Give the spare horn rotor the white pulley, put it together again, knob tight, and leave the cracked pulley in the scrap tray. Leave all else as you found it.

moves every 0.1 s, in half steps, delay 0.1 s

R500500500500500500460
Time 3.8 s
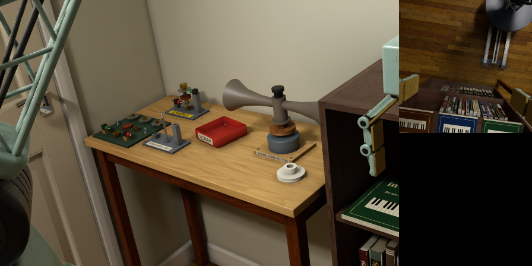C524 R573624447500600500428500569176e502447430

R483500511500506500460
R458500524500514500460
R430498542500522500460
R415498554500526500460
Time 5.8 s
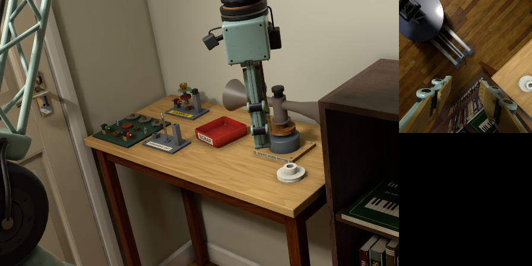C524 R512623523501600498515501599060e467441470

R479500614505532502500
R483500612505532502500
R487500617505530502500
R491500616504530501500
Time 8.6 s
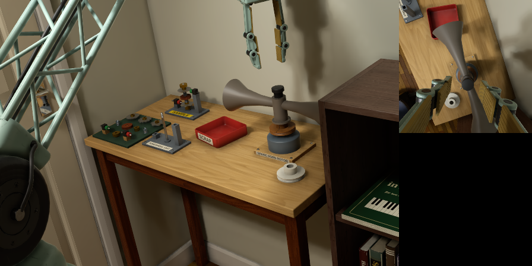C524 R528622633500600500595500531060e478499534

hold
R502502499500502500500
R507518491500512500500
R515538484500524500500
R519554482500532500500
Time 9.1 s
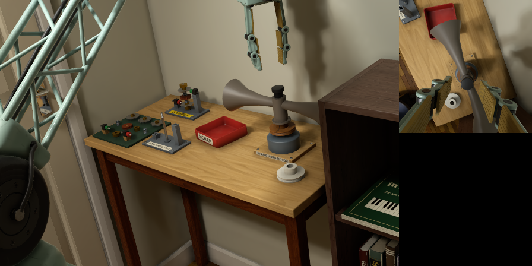C524 R530626632500600500597500523060e479500533

R514560486500534500500
R508562493500532500500
R503562497500530500500
R502550499500526500500
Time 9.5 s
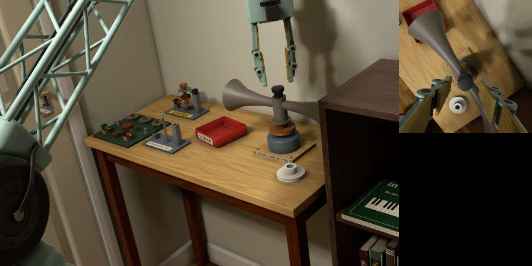C524 R532638630499600500600501499060e482505535

R500532500502518499500
R500514500501508497500
hold
R498502501500500500500
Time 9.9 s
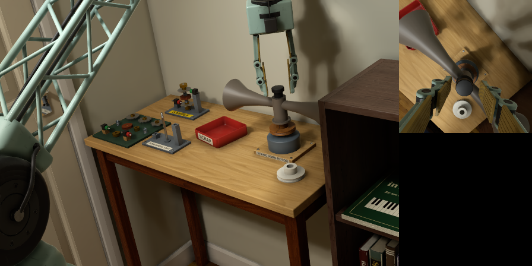C524 R532643630500600500600500491060e482506536

R499500498500500500463
hold
hold
hold
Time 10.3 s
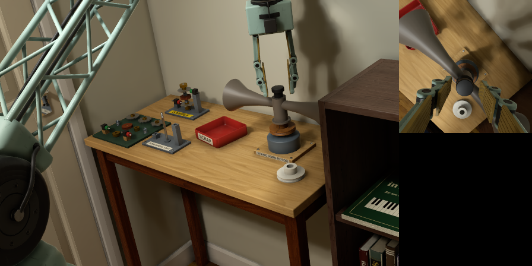C524 R532643629500600500600500491049e482506536

hold
hold
hold
hold
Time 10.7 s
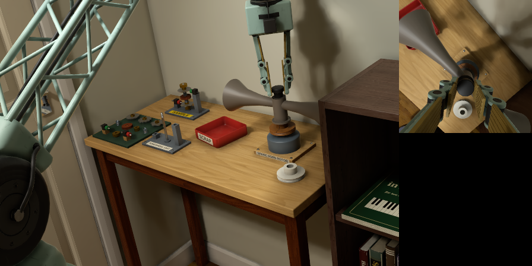C524 R532643629500600500600500491034e482506536

R503500501500494500500
R503500501500466500500
R503500501500434500500
R503500501500416500500
R503500501500412500500
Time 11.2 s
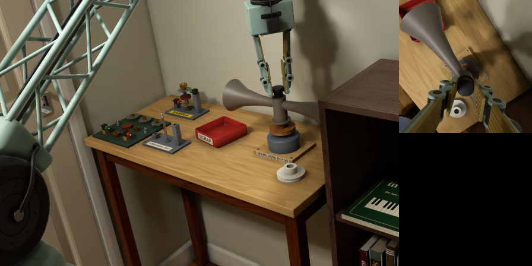C524 R532643630500600500598500521033e482506536

R503500501500414500500
R503500501500414500500
R503500501500414500500
R503500501500414500500
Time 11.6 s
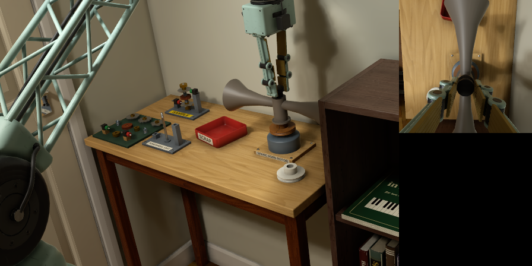C524 R532643630500600500567500574033e482506536

R503500501500414500500
R503500501500414500500
R502500499500414500500
R502500499500414500500
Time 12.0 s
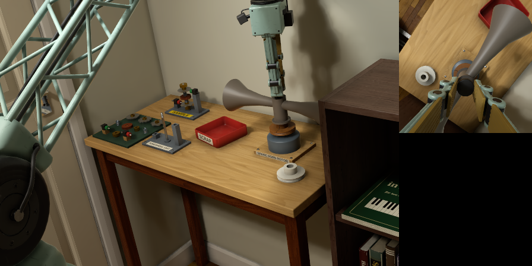C524 R532643630500600500512500599033e482506536

R502500499500414500500
R502500499500414500500
R502500499500414500500
R502498499500414500500
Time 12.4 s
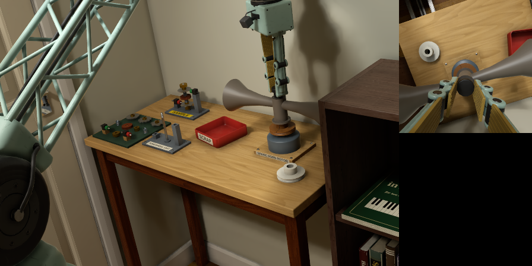C524 R532643630500600500452500588033e482507536

R502498499502414499500
R502498499502414499500
R502498499500414500500
R502498499500414500500
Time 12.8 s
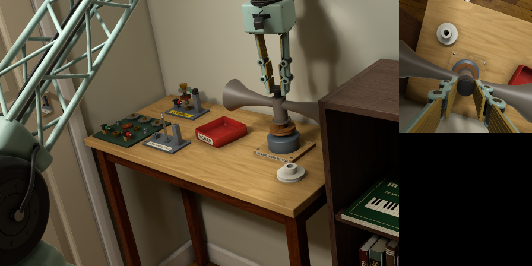C524 R532643630500600500410500543033e482506536

R502498499500414500500
R502498499500414500500
R502498499500416500500
R504498499500416500500
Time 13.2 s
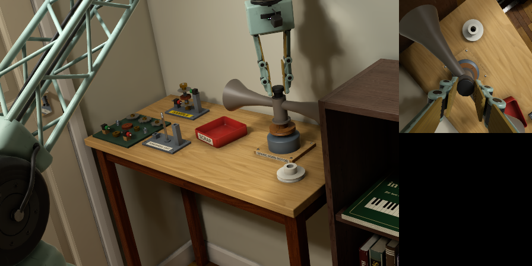C524 R532643630500600500401500483033e482506536

R504498499500414500500
R504498499500414500500
R502498499500414500500
R502498499500414500500
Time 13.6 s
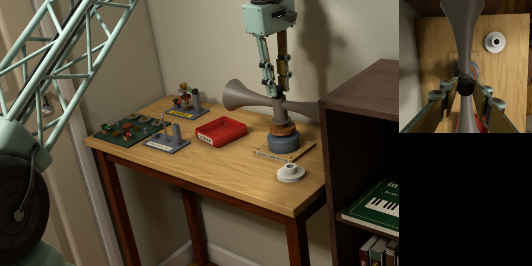C524 R532643630500600500429500430033e482506536

R504498499500414500500
R504498499502414499500
R504498499502414499500
R504498501499414498500
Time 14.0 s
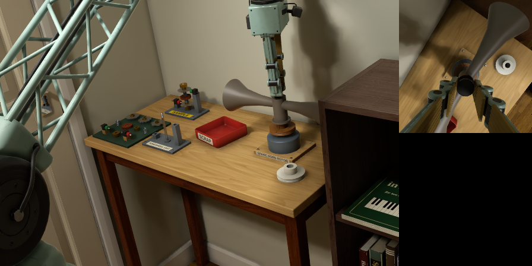C524 R532643630499600500476500403033e482506536

R504498501501414497500
R504498501502414499500
R504498501502416499500
R504498501502416499500
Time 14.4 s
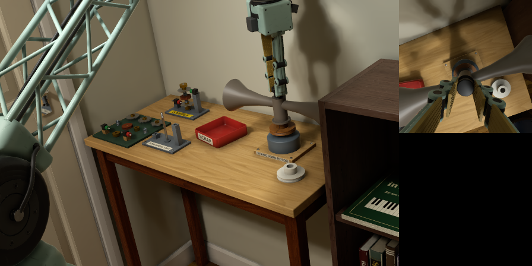C524 R532643630499600500543500410033e482507536

R504498501502436499500
R504498501502468499500
hold
hold
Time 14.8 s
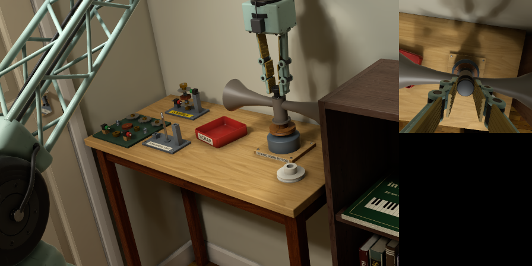C524 R532643630500600500573500431033e482507536

R500500500500500500500
hold
hold
hold
R500500500
hold
hold
hold
R500500500500500500510
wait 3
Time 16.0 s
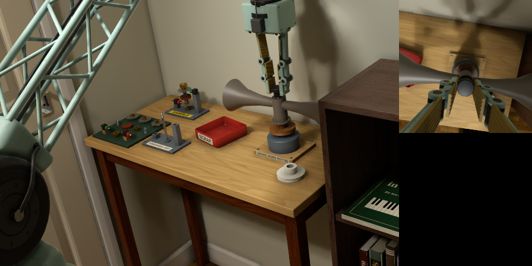C524 R532643630500600499573500431036e482507536

hold
R500500500502524499500
R502500499502558499500
R503498501500580500500
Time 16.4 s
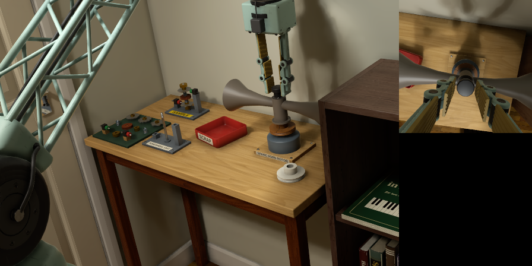C524 R532643630500600500564500423044e482506536

R503498501500584500500
R500500500500584500500
R499500498500584500500
R500500500500584500500
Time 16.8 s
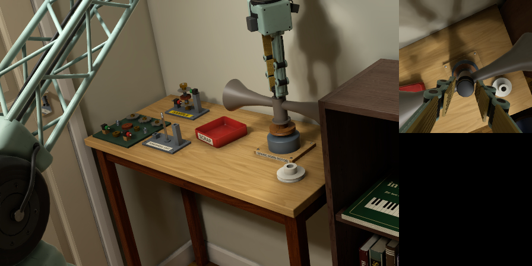C524 R532642629500600500509500400044e482506536

R501500502500584500500
R500500500500584500500
R500500500500584500500
R500500500500584500500
